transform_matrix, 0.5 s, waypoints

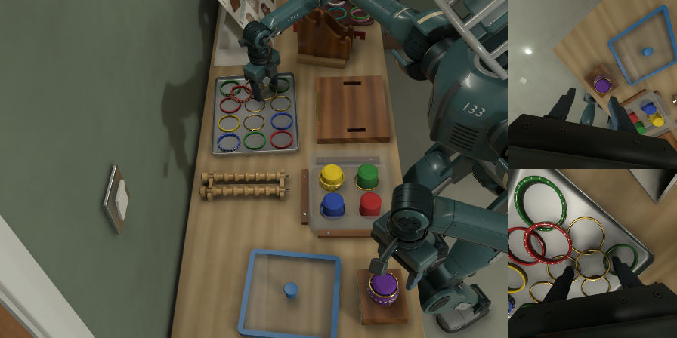R 406 -474 29, -6 -1 -100, -88 -47 5, 70. L 450 309 247, -1 0 -100, 25 -97 0, 60. Base. Camera 816 716 1209, -17 -60 -78, -92 37 -8
right matrix: 0.465 -0.884 -0.058 0.406 -0.885 -0.465 -0.005 -0.474 -0.022 0.054 -0.998 0.029; gripper: 0.070
left matrix: 0.969 0.246 -0.009 0.450 0.246 -0.969 0.001 0.309 -0.008 -0.004 -1.000 0.247; gripper: 0.060
base: 0.000 0.000 0.000

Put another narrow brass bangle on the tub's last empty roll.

right matrix: 0.457 -0.888 -0.056 0.406 -0.889 -0.457 -0.018 -0.474 -0.009 0.058 -0.998 0.025; gripper: 0.058
left matrix: 0.972 0.236 -0.009 0.450 0.236 -0.972 -0.004 0.309 -0.009 0.001 -1.000 0.247
